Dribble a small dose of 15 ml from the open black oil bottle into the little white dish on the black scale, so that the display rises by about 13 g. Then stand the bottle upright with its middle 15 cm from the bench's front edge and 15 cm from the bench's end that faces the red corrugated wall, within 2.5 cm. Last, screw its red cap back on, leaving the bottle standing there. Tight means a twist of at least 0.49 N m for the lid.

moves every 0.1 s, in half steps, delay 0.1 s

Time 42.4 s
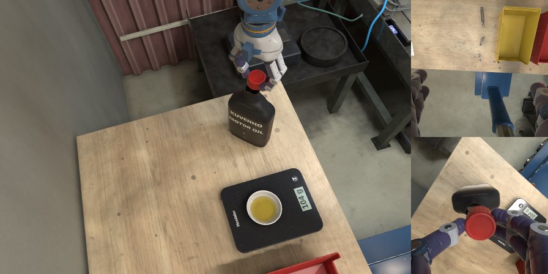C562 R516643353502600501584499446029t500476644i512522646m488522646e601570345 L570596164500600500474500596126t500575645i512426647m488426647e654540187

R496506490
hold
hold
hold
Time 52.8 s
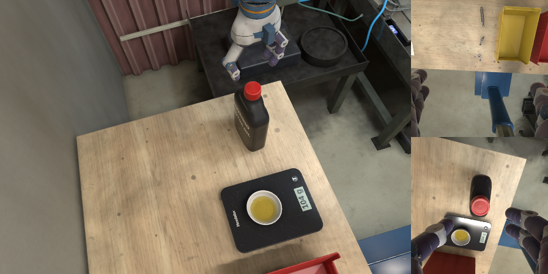C562 R516635356500600500586500551066t500458646i512541646m488541646e601569344 L570596164501600500474500596126t500575645i512426647m488426647e653540187

hold
hold
hold
hold
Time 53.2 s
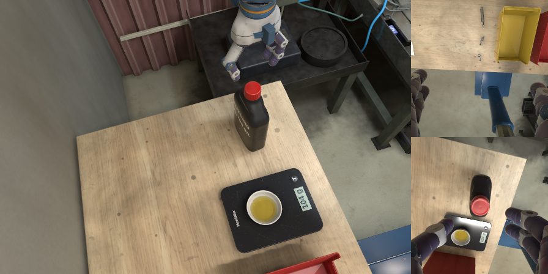C562 R516635356500600500586500551066t500458646i512541646m488541646e601569344 L570596164501600500474500596126t500575645i512426647m488426647e653540187

hold
hold
hold
hold
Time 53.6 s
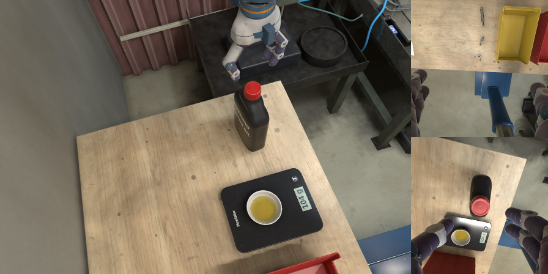C562 R516635356500600500586500551066t500458646i512541646m488541646e601569344 L570596164501600500474500596126t500575645i512426647m488426647e653540187

done
